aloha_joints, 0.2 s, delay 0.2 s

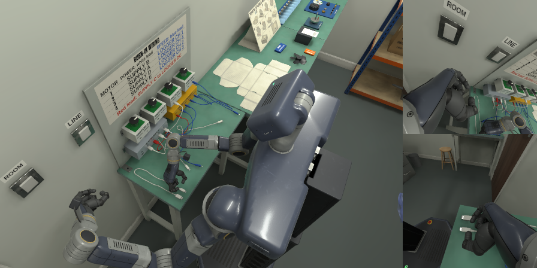R joints -3 26 -29 65 51 -90 -41, 363 37 36, -50 -5 -86, 15 98 -15, 12, tips 17 28 107, 17 66 108, 7 44 74, -10 40 66, -22 39 60. L joints 57 46 -20 92 73 -100 41, 496 315 371, 8 -87 -48, -94 -23 26, 11, tips 17 -28 106, 17 -66 108, 7 -43 74, -10 -40 66, -21 -39 60. Torso joints 667. Base. Camera 30 464 1216, 28 -51 -81, -86 -51 2
[0.997, 0.803, -0.349, 1.608, 1.283, -1.741, 0.720, 0.12, 0.017, -0.028, 0.106, 0.017, -0.066, 0.108, 0.007, -0.043, 0.074, -0.010, -0.040, 0.066, -0.021, -0.039, 0.060, -0.047, 0.462, -0.498, 1.142, 0.891, -1.569, -0.719, 0.12, 0.017, 0.028, 0.107, 0.017, 0.066, 0.108, 0.007, 0.044, 0.074, -0.010, 0.040, 0.066, -0.022, 0.039, 0.060, 0.667, 0.000, 0.000, 0.000]

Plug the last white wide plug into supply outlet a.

[0.997, 0.802, -0.349, 1.610, 1.283, -1.742, 0.721, 0.12, 0.017, -0.028, 0.106, 0.017, -0.066, 0.108, 0.007, -0.043, 0.074, -0.010, -0.040, 0.066, -0.021, -0.039, 0.060, -0.178, 0.581, -0.524, 0.911, 0.984, -1.517, -0.904, 0.12, 0.017, 0.028, 0.107, 0.017, 0.065, 0.108, 0.007, 0.044, 0.074, -0.010, 0.040, 0.065, -0.021, 0.039, 0.060, 0.667, 0.000, 0.000, 0.000]
